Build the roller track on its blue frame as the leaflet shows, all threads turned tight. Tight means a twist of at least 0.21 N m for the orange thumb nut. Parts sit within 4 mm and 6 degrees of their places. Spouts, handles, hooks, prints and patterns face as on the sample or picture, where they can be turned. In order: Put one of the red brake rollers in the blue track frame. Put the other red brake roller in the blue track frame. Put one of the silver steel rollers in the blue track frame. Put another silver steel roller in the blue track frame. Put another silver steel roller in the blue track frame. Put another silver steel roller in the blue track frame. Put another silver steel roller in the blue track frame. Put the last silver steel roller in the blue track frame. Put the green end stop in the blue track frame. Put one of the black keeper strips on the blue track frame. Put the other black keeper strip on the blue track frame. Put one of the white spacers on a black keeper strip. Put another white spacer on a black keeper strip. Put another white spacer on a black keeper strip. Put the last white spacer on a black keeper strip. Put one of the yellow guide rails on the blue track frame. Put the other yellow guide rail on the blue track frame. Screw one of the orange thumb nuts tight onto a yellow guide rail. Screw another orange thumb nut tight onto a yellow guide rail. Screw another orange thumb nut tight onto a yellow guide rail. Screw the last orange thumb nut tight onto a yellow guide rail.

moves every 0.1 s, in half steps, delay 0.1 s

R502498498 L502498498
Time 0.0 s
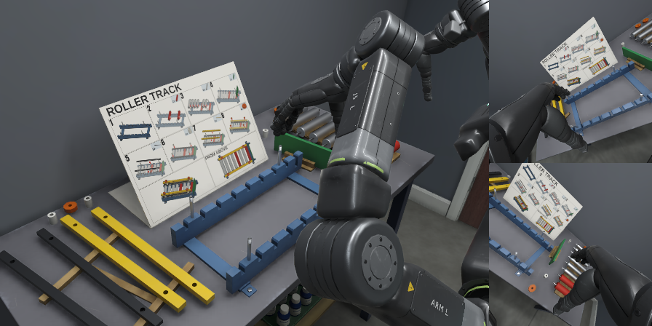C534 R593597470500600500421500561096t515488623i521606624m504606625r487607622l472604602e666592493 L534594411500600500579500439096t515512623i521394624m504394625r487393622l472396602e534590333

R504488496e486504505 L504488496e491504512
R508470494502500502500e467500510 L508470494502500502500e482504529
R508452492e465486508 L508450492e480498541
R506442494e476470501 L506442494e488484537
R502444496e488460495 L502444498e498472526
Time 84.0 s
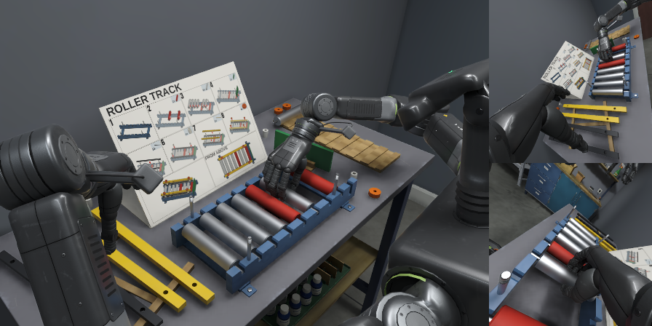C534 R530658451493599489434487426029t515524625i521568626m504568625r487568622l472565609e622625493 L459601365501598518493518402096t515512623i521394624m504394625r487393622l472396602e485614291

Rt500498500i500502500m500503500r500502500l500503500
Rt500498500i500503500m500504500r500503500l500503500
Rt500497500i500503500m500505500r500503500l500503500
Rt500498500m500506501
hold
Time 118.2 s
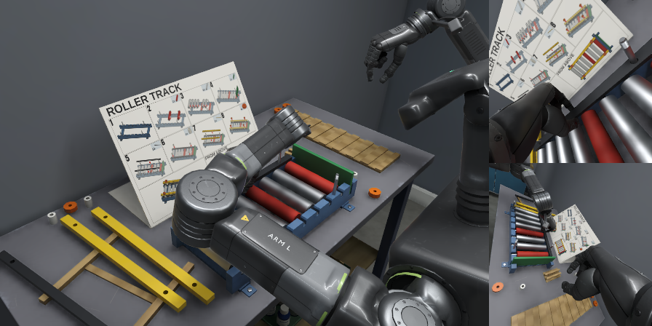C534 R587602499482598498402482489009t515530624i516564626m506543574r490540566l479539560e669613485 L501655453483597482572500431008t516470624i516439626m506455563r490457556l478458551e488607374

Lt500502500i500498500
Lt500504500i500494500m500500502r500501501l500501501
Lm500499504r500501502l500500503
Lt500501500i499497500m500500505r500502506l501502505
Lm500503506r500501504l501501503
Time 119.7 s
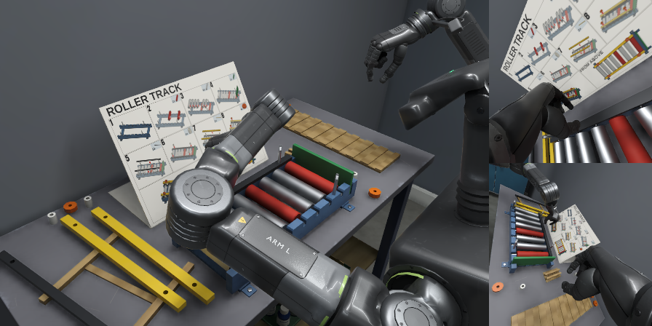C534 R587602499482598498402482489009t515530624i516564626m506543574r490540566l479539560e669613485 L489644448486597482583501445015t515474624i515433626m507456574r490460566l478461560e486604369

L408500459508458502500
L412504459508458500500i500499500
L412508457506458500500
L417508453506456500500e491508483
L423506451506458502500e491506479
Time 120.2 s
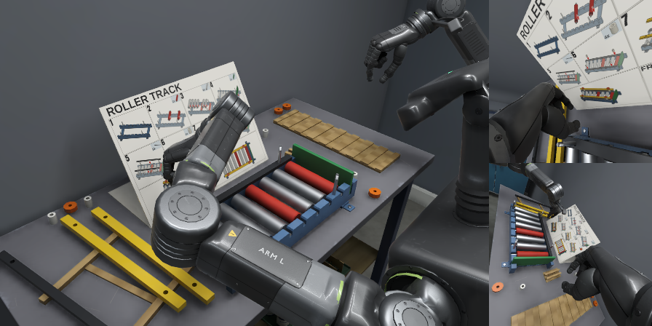C534 R587602499482598498402482489009t515530624i516564626m506543574r490540566l479539560e669613485 L466645439492598484597504478014t515474624i515433626m506457575r490460566l478461560e482606362

L425504447508456502500e491506481
L429506446506458502500e491510481
L431506442506458502500e491510481
L433506440506458502500e491512479
L436506434508456500500e491508477
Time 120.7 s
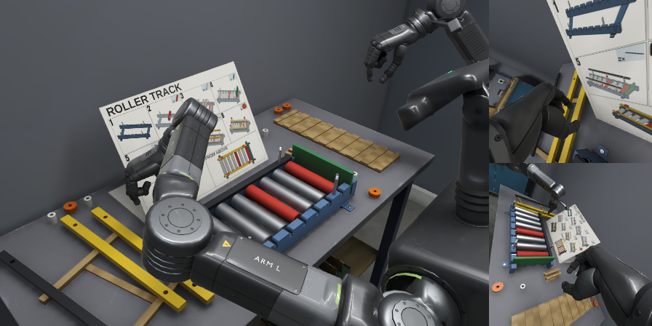C534 R587602499482598498402482489009t515530624i516564626m506543574r490540566l479539560e669613485 L447648425496599487598506517014t515474624i515433626m506457575r490460566l478461560e479608356

L440506430508456500500
L444506427508458502500
L446508423506458502500
L447508417506458500500e490508467
L449508413506458500500e494494460
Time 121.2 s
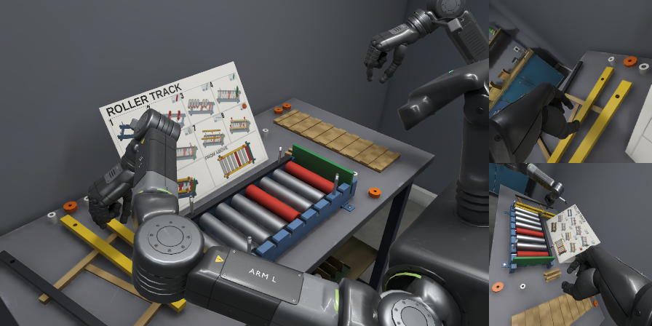C534 R587602499482598498402482489009t515530624i516564626m506543574r490540566l479539560e669613485 L434649411499600492588505548014t515474624i515433626m506457575r490460566l478461560e477610350

L451508409508458502500e492494459
L450510403508456502500e492502459
L452518403506460500500e492514459
L451524407506462500500e494516464
L460528426504472500500
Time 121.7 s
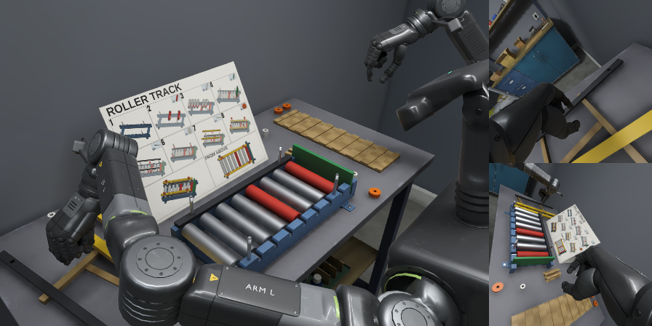C534 R587602499482598498402482489009t515530624i516564626m506543574r490540566l479539560e669613485 L422652389500600498565501576014t515474624i515433626m506457575r490460566l478461560e475610339

L475524452
L489518477500496500500
L498508492
hold
hold
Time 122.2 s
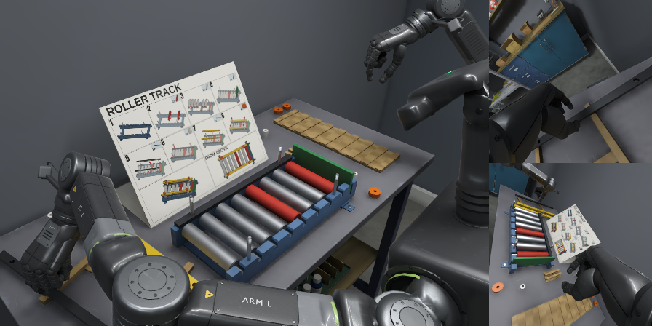C534 R587602499483598498402482489009t515530624i516564626m506543574r490540566l479539560e669613485 L416658379500600500555500583014t515474624i515433626m506457575r490460566l478461560e474613335

hold
hold
hold
L502498500
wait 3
L500506498
L500516496
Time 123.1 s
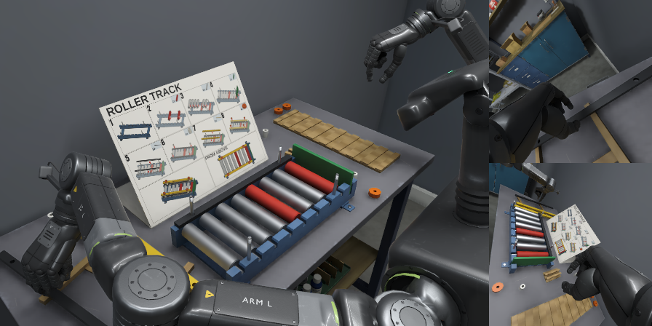C534 R587602499483598498402482489009t515530624i516564626m506543574r490540566l479539560e669613485 L416658379500600500555500583014t515474624i515433626m506457575r490460566l478461560e474614335

L498528496
L498536496
L498532498
L500522498t500497500i500504500
L502512498t500495500i500506500
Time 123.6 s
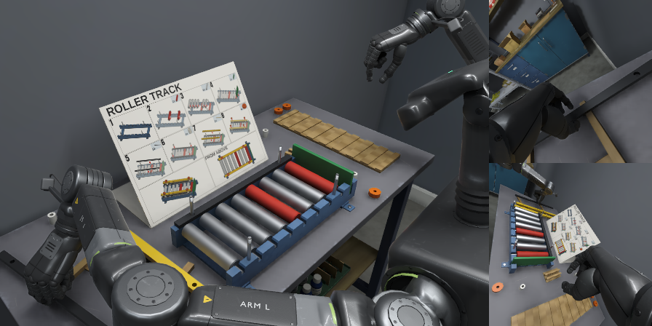C534 R587602499483598498402482489009t515530624i516564626m506543574r490540566l479539560e669613485 L415665378500600500555500583014t515474624i515433626m506457575r490460566l478461560e474617334

Li500506500
L502502498t499495500i500507500
Lt500496500i501507500
Lt500498500i501504499
L500500500t501493497i502509496m500500498r500500499l501500499
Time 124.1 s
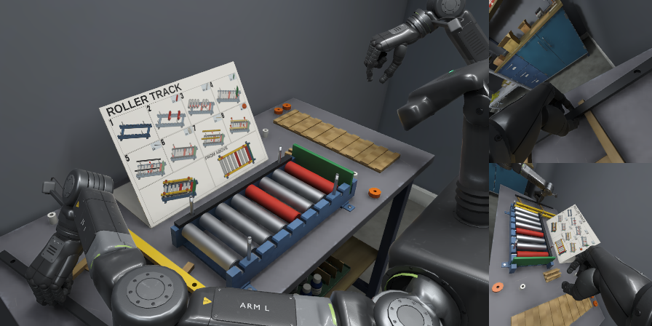C534 R587602499482598498402482489009t515530624i516564626m506543574r490540566l479539560e669613485 L415667378500600500555500583006t515469625i516439627m506457575r490460566l478461560e474618334

Lt501487495i502514494m501500497r500500497l501500497
Lt501484495i502515494
Li502514495m500500497r500500497l501500497
L502494498m500500497r500500497l501499497
L502486498m500500497
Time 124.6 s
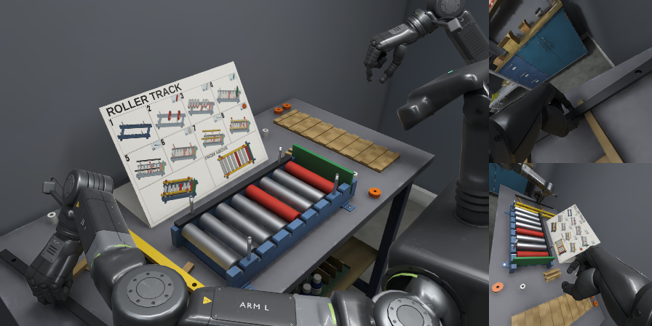C534 R587602499483598498402482489009t515530624i516564626m506543574r490540566l479539560e669613485 L415667379500600500555500583005t515469624i516441625m506457571r490460562l479461556e474618334

L502464498500502500500m500500497r500500497l500500498
L506434500500510502500m500500497r500499497l500500498
L518406505500522502500e505456482
L535392510500532500500t502485495m500500497r500499498l500499498e508448474
L555394517500538500500e510450469
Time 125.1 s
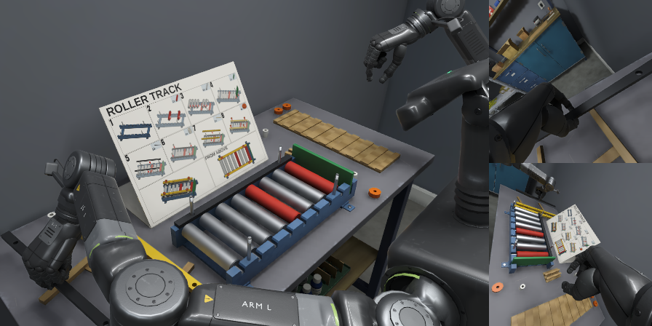C534 R587602499483598498402482489009t515530624i516564626m506543574r490540566l479539560e669613485 L417654379499600500563500578005t515468624i516441625m507456567r490459558l479460553e474613332

Re498498500 L575406526500540500500m500500497r500499498l500499499e514446469
L588424533500542500500e520438469
L596438536500544498500e524432471
L598454536500544498500m500499499r499499499l500499499e525434477
L600466536500542498500e521452481
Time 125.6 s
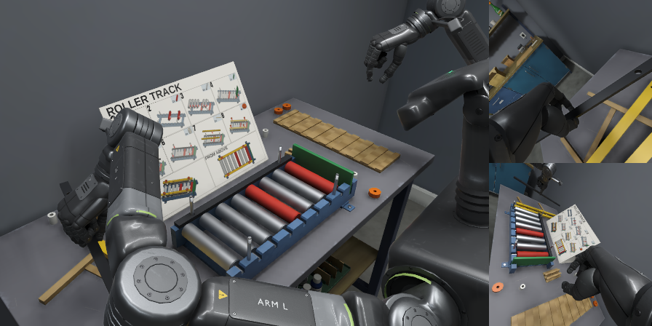C534 R587602499483598498402482489009t515530624i516564626m506543574r490540566l479539560e669613485 L439634388499600500587501549005t515468624i516441625m507456563r490458556l478459551e479596323

L600474538500542498500e515468489
L600480538500544498500e508482494
L598484538500544498500e506486498
L598488536500544500500e506488502
L598492536500544500500e506488508
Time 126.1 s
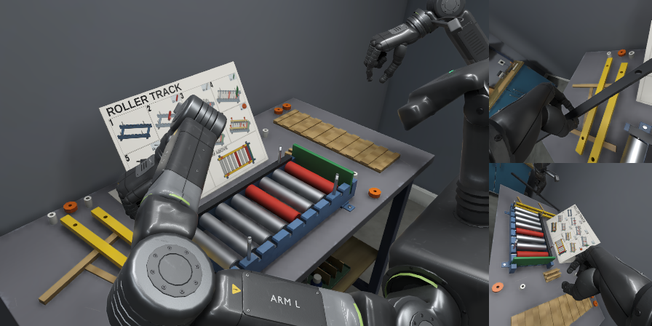C534 R587602499483598498402482489009t515530624i516564626m506543574r490540566l479539560e669613485 L460630396500600500598500518005t515468624i516441625m507455563r490457556l478458551e482591322

L598494536500544498500e503490512
L600496536500544498500e505486518
L600498536500542498500e505484524
L602498538502542498500e506482528
L604498540502544498500e508482535
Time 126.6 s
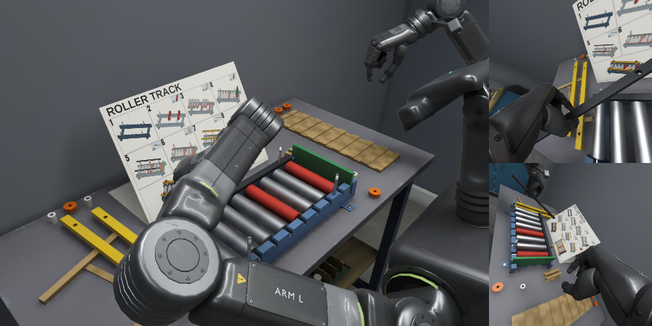C534 R587602499483598498402482489009t515530624i516564626m506543574r490540566l479539560e669613485 L484629405499600500598500482005t515468624i516441625m507455563r490457556l478458551e483587325

L606502540500544500500e508482541
L610502541500544500500e511480549
L612502541500542498500e515478557
L614504541500542498500e518478563
L612506541500540498500e522480569
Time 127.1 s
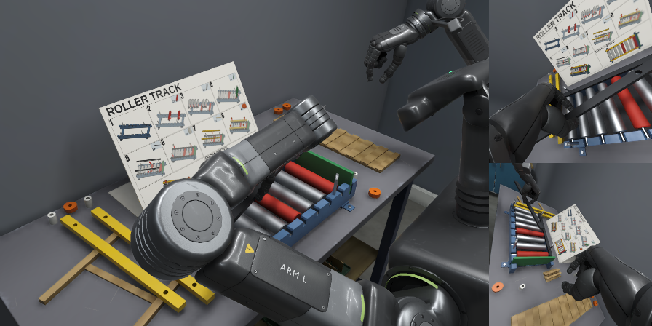C534 R587602499482598498402482489009t515530624i516564626m506543574r490540566l479539560e669613485 L511630415500600500586500449005t515468624i516441625m507455563r490457556l478458551e486582336

L606512538500534498500e524484572
L584514531502524498500
L555516519502514500500
L530512508
hold
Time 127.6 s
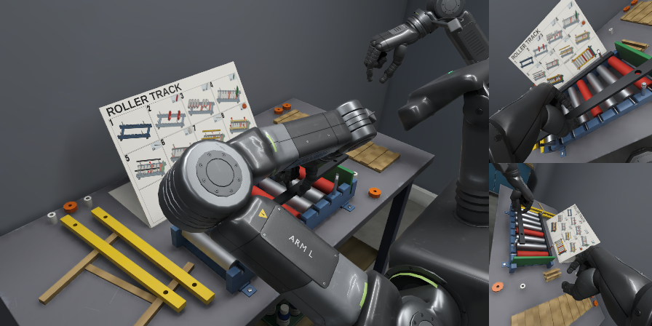C534 R587602499482598498402482489009t515530624i516564626m506543574r490540566l479539560e669613485 L531633423500600500572500431005t515468624i516441625m507455563r490457556l478458551e491579351

L502500498500500498500
hold
hold
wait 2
L498498496
hold
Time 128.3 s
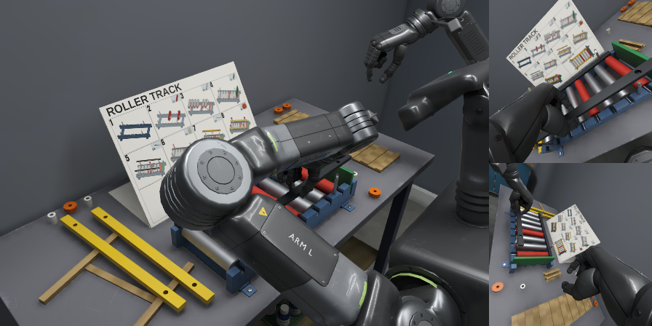C534 R587602499482598498402482489009t515530624i516564626m506543574r490540566l479539560e669613485 L532634424500600500572500431005t515468624i516441625m507455563r490457556l478458551e491579352

hold
hold
L500500496
L502506494
L504514492
L504520492
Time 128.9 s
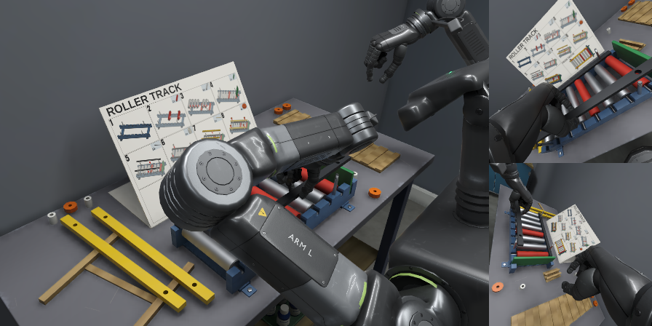C534 R587602499482598498402482489009t515530624i516564626m506543574r490540566l479539560e669613485 L532635423500600500572500431005t515468624i516441625m507455563r490457556l478458551e491579352

L504522492
L502520494
L502516494
L500510496
hold
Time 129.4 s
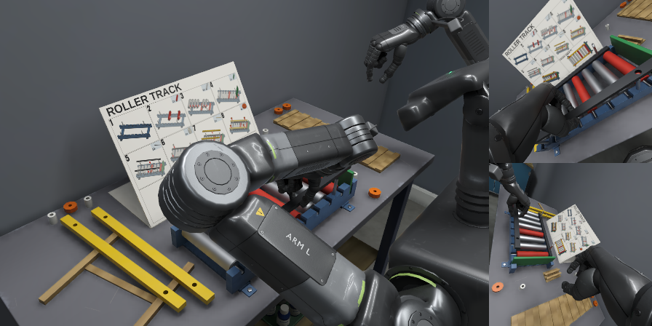C534 R587602499482598498402482489009t515530624i516564626m506543574r490540566l479539560e669613485 L533640422500600500572500431005t515468624i516441625m507455563r490457556l478458551e490581354

L500500498
hold
hold
L500504498
L500510498
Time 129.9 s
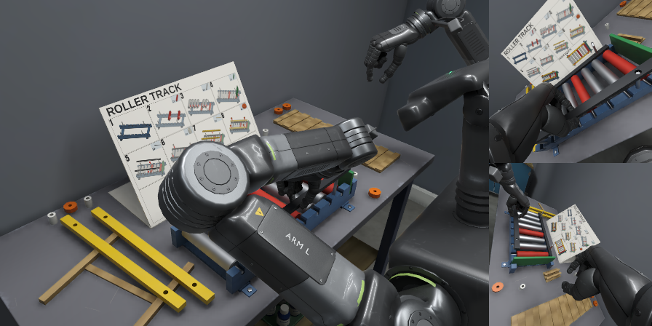C534 R587602499482598498402482489009t515530624i516564626m506543574r490540566l479539560e669613485 L533641422500600500572500431005t515468624i516441625m507455563r490457556l478458551e490581354

L500524496
L500532496
L500542498e497512516
L500542498
L500538498
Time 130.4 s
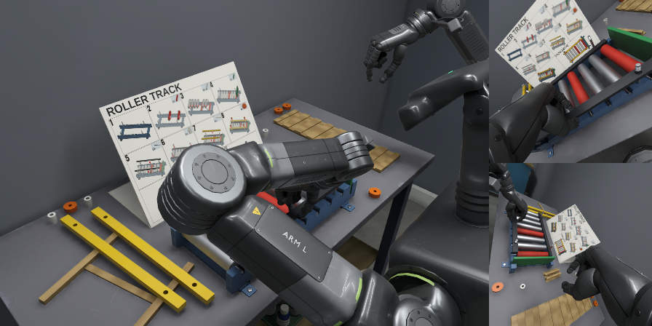C534 R587602499483598498402482489009t515530624i516564626m506543574r490540566l479539560e669613485 L533648422500600500572500431005t515468624i516441625m507455563r490457556l478458551e489584356

L500532496
L500522498
L500514498t502489497i502511497
L500504498t501496499i501504499
L500498496t500501500i500499500
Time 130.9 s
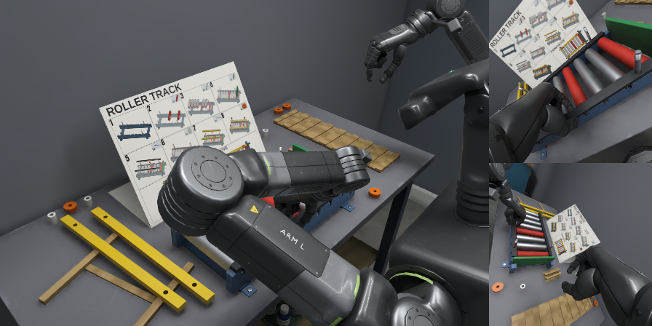C534 R587602499483598498402482489009t515530624i516564626m506543574r490540566l479539560e669613485 L533655423500600500572500431005t516468624i516440626m507455563r490457556l478458551e489587359

Lt500501500
Lt500502500i500499500
Lt500502500i500498500
Lt500504500i499496500
Lt500503500
Lt500501500i500497500m500501505r500500503l501502504
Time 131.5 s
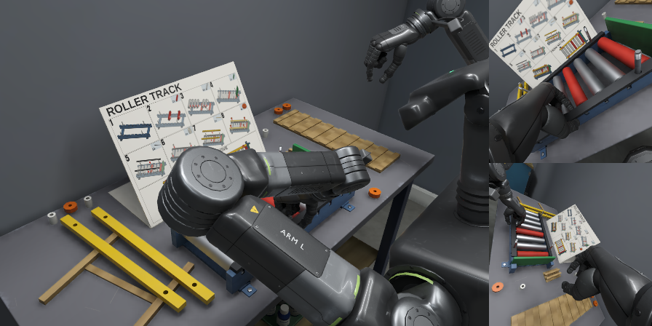C534 R587602499482598498402482489009t515530624i516564626m506543574r490540566l479539560e669613485 L533655422500600500572500431013t515473624i515435626m507455563r490457556l478458551e489587359

Lm500501504r500501503l500501503
L500494498m500501508r500502507l501502506
L500486498r500501503l500501503
L496472498t499501500i499498499m499499504r500500502l500500503
L488454499500502502500m499500502r500500502l500500502
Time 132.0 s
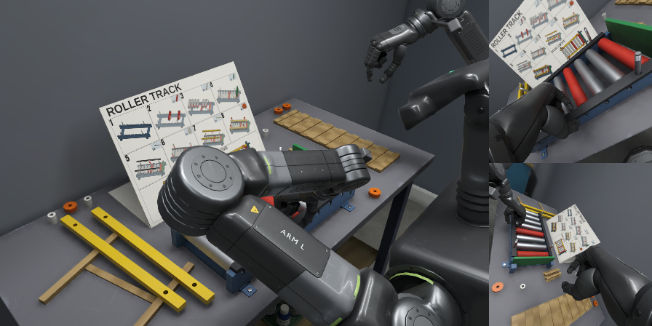C534 R587602499482598498402482489009t515530624i516564626m506543574r490540566l479539560e669613485 L533653422500600500572500431013t515473624i516434626m507457571r490459562l478461556e489586359

L464444500500506506500t500501500m500500502
L430444504499510510500m500500502r500500502l501500502
L403452506497512514500r500500502e478504431
L391460508497514516500m500500501r500500502l501500501e480510433
L389464508497514518500e481514441
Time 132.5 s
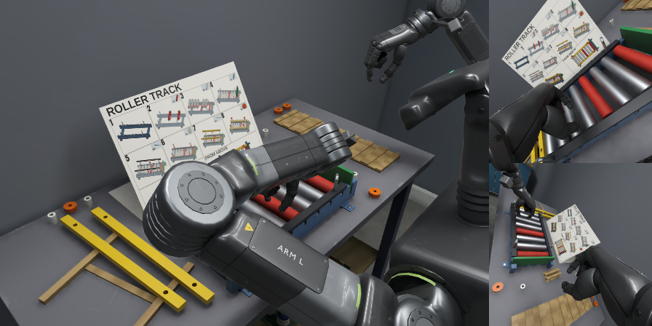C534 R587602499482598498402482489009t515530624i516564626m506543574r490540566l479539560e669613485 L518642424493600499567504426015t515474624i515432625m506456574r490459565l478460559e486585348

L389468508497516518500r500501501e481520445
L387470507497516518500e485520451
L387474507499516520500e486522457
L387472507499518520500e490520465
L387474507497518522500e490520469
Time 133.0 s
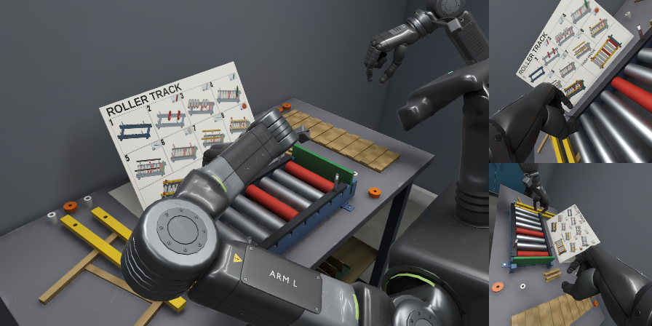C534 R587602499482598498402482489009t515530624i516564626m506543574r490540566l479539560e669613485 L490635427478598498556511418015t515474624i515432625m506457574r490460566l479461559e482589335

L387476507497518520500e492518471
L389478508499518522500
L387478507499518522500
L389478506497518522500
L385480505497518520500
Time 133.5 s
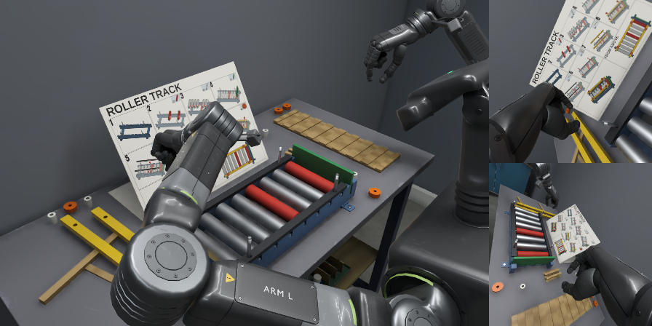C534 R587602499482598498402482489009t515530624i516564626m506543574r490540566l479539560e669613485 L463629429462593500541517410015t515474624i515432625m506457574r490460566l479461559e480594329

L387482507497520520500e494516498
L385488507499518522500e494516504
L385492507499518522500e493516512
L385498507497518520500e493520518
L385504507497518520500
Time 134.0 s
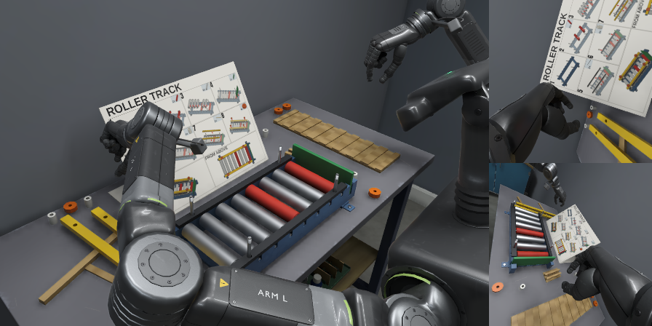C534 R587602499482598498402482489009t515530624i516564626m506543574r490540566l479539560e669613485 L434626432448585504524520405015t515474624i515432625m506457574r490460566l479461559e478598329

L385514507499516520500
L389522508499516518500
L393536506499514518500
L399550506497514516500
L412570505497512514500
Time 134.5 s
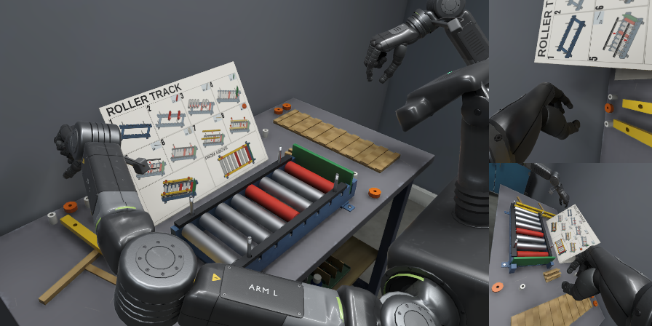C534 R587602499482598498402482489009t515530624i516564626m506543574r490540566l479539560e669613485 L407631434437577510508520402015t515474624i515432625m506457574r490460566l479461559e476606337

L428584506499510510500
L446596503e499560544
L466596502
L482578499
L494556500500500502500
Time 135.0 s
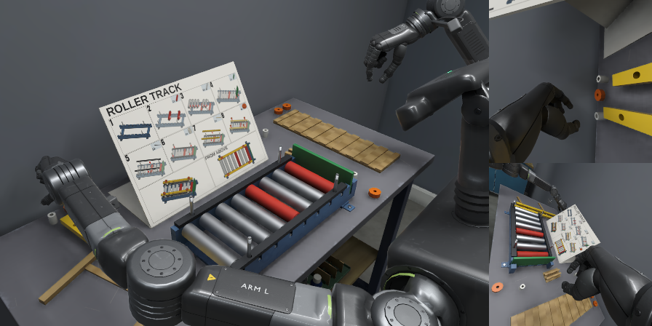C534 R587602499482598498402482489009t515530624i516564626m506543574r490540566l479539560e669613485 L392652436433574513502519402015t515474624i515432625m506457574r490460566l479461559e475619348

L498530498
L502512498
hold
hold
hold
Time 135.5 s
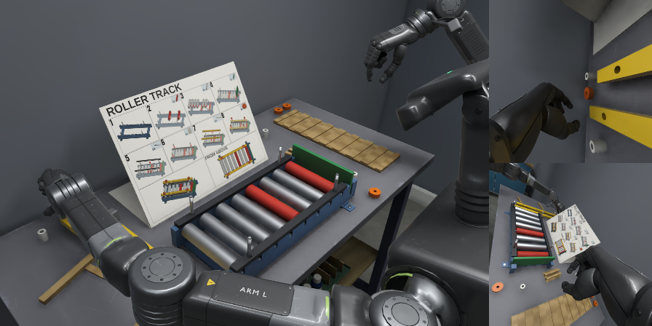C534 R587602499482598498402482489009t515530624i516564626m506543574r490540566l479539560e669613485 L391659436433573513502519402015t515474624i515432625m506457574r490460566l479461559e475624349

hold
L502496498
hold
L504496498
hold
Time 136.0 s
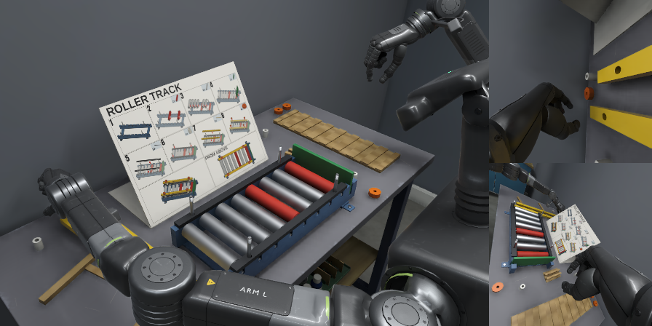C534 R587602499483598498402482489009t515530624i516564626m506543574r490540566l479539560e669613485 L391659436433573513502519402015t515474624i515432625m506457574r490460566l479461559e475624349

hold
hold
L501494486500496498500
L500488470500492494500
L499482448499484488500
L500480432497476482500
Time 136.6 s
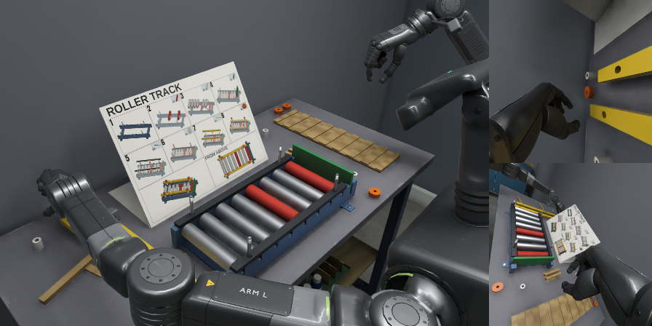C534 R587602499483598498402482489009t515530624i516564626m506543574r490540566l479539560e669613485 L391658433434574511505519402015t515474624i515432625m506457574r490460566l479461559e475623347

L501482420497472478500
L501490420497472478500e499470456
L500506438499480486500
L500516464498490492500
L501516486
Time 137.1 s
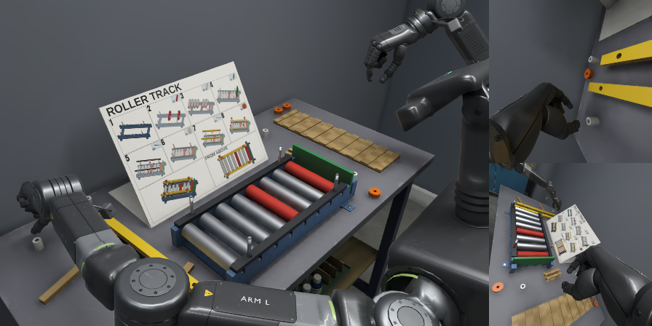C534 R587602499483598498402482489009t515530624i516564626m506543574r490540566l479539560e669613485 L391656416445583498526515405015t515474624i515432625m506457574r490460566l479461559e474616336

hold
hold
hold
L502506496
L500516496
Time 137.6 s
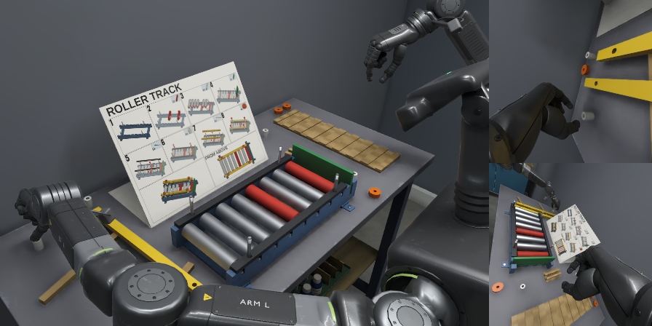C534 R587602499483598498402482489009t515530624i516564626m506543574r490540566l479539560e669613485 L391658415446584497528514405015t515474624i515432625m506457574r490460566l479461559e474617334

L500530496
L500534496
L502530496
L502522496t500498500i500501500
L502512498t500496500i500503500
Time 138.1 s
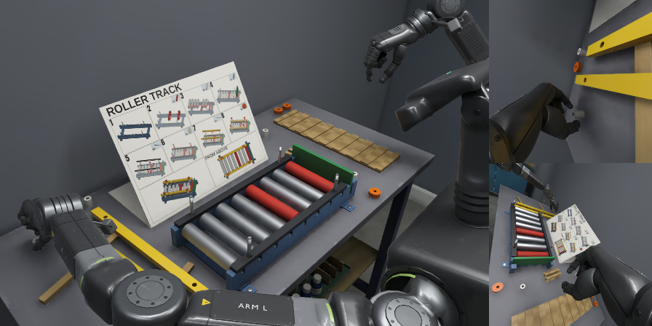C534 R587602499483598498402482489009t515530624i516564626m506543574r490540566l479539560e669613485 L391665414446584497528514405015t515474624i515432625m506457574r490460566l479461559e474620334

Lt500496500
L500502500t500496500i500504500
Lt499496500i500504500
hold
L502498498t500496500i501504500
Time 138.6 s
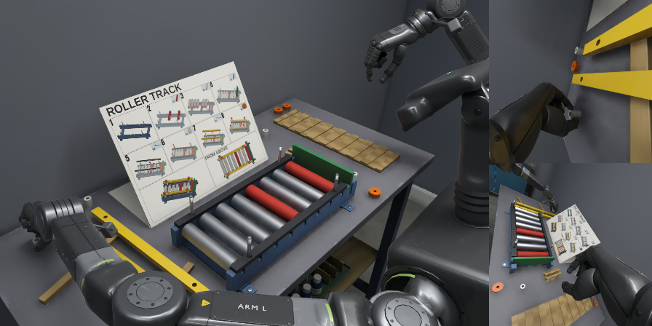C534 R587602499483598498402482489009t515530624i516564626m506543574r490540566l479539560e669613485 L391667414446584497528514405006t515468624i515437625m506457574r490460566l479461559e474621334

Lt500496500i500504500
Lt501500500i500501500
Lt501495498i501505498m500500499r500500499
L502494498t501490497i501509497m500500497r500500497l500500497
L502488498t501488496i502511496
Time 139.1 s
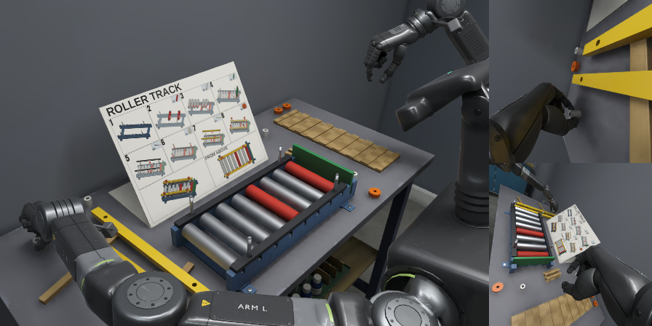C534 R587602499483598498402482489009t515530624i516564626m506543574r490540566l479539560e669613485 L391667414446584497528514405004t515466624i516438625m506457574r490460565l479461559e474621334

L506474498m500500497r500500497l501500497
L512458499t501488496i502511497m500500497r500500497l501499498
L534442502m500500497l501499498e503464480
L564436508m500500497r500500497l500500498
R502498498 L589438511m500500497l500500498
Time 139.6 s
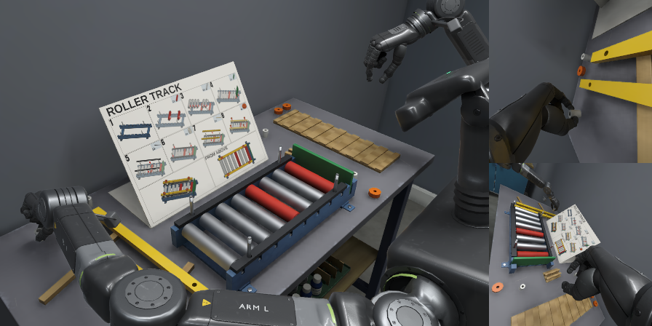C534 R587602499483598498402482489009t515530624i516564626m506543574r490540566l479539560e669613485 L395659415446584497527514405003t515465624i516439625m507456569r490460561l479460555e474617332

L603444512m500500497r500499497l500500498
L605450512
L605454514m500500497r500499498l500499498
L607458514e507472484
Re502494498 L607460514e507470488
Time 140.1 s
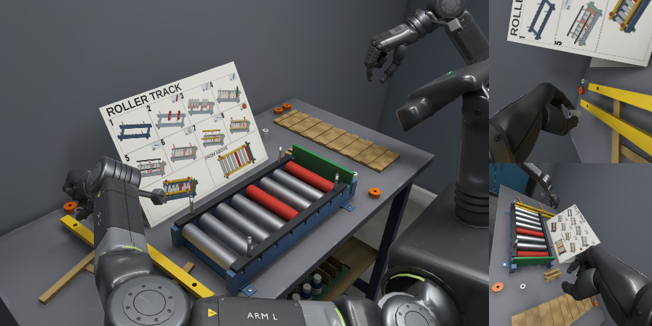C534 R587602499483598498402482489009t515530624i516564626m506543574r490540566l479539560e669613485 L419647418446584497527514405003t515465624i516439625m507456564r490459557l478459552e476609322

L609460512m500499499r500499499l500499499e508472494
L609460512e508470504
L609464514
L609464516r499498499
L609466514500500500500
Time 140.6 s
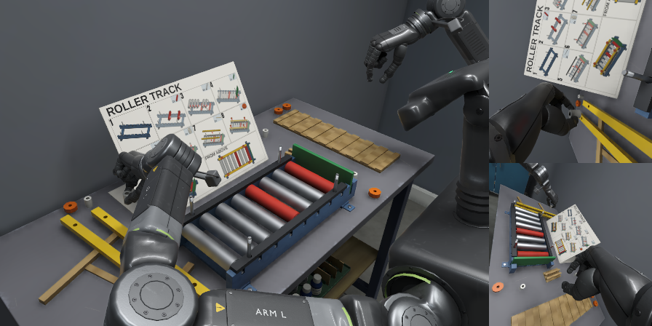C534 R587602499483598498402482489009t515530624i516564626m506543574r490540566l479539560e669613485 L446638422446584497527514405003t515465624i516439625m507455563r490458556l478458551e478602321

L611468513
L605472512
L597478512e512462535
L578488509
L552500505
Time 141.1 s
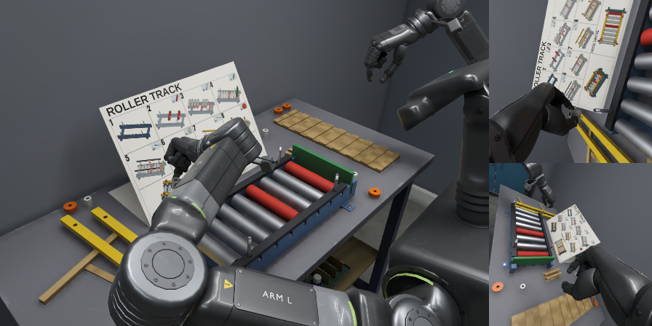C534 R587602499483598498402482489009t515530624i516564626m506543574r490540566l479539560e669613485 L471631425445584497527514405003t515465624i516439625m507455563r489457555l478458551e479595327

L528508502
hold
hold
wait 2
L504500496
L508504494
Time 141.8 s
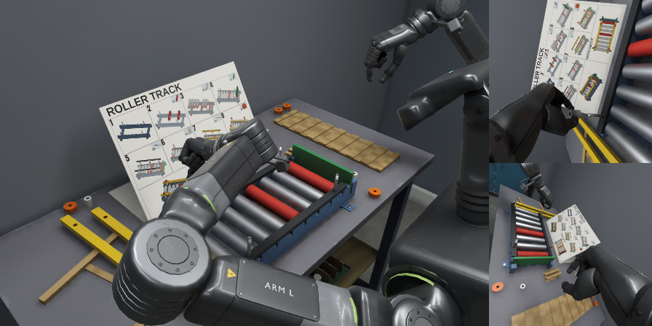C534 R587602499482598498402482489009t515530624i516564626m506543574r490540566l479539560e669613485 L476632426446584497528514405003t515465624i516439625m507455563r489457555l478458551e480593330

L512512493498500500500
L510516493
L502516494
L492512498
L486508499
